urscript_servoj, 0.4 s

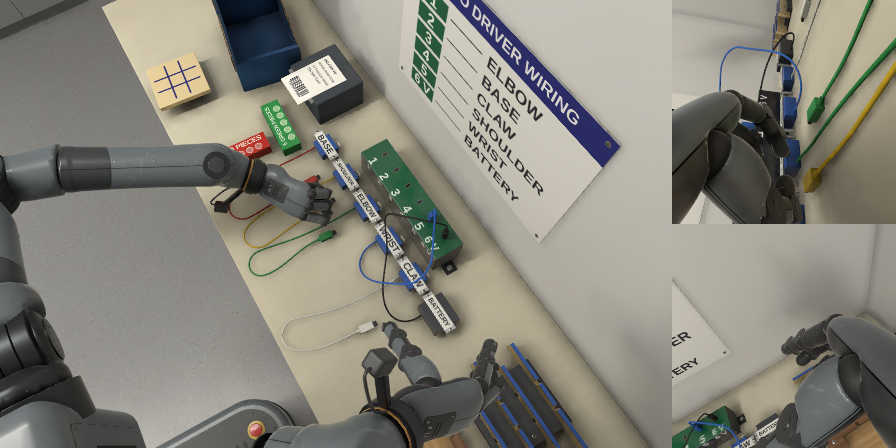R joints 52 26 -32 132 28 -115 126, 523 -4 325, 35 65 -68, 74 -64 -23, 96, tips 17 -13 122, 29 106 124, 6 107 125, -18 107 121. L joints -14 84 -5 112 135 -20 -111, 533 362 32, 71 0 -71, -25 94 -25, 7, tips 18 -29 107, 25 -63 109, 6 -44 75, -13 -40 66. Torso joints 594. Camera 399 -62 949, 13 37 -92, 88 -47 -6
servoj([0.9139, 0.4557, -0.5621, 2.2996, 0.4814, -2.0096, 2.2046]) # right
rq_move(0) # right
set_thumb([0.017, -0.013, 0.122]) # right
set_index([0.029, 0.106, 0.124]) # right
set_middle([0.006, 0.107, 0.125]) # right
set_ring([-0.018, 0.107, 0.121]) # right
servoj([-0.2489, 1.4596, -0.0846, 1.9607, 2.3598, -0.3571, -1.9386]) # left
rq_move(235) # left
set_thumb([0.018, -0.029, 0.107]) # left
set_index([0.025, -0.063, 0.109]) # left
set_middle([0.006, -0.044, 0.075]) # left
set_ring([-0.013, -0.040, 0.066]) # left
set_torso([0.594])

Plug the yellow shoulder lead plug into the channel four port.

servoj([-0.1617, 1.3518, -0.1691, 1.8671, 2.2946, -0.4120, -1.9768]) # left
set_ring([-0.013, -0.041, 0.066]) # left
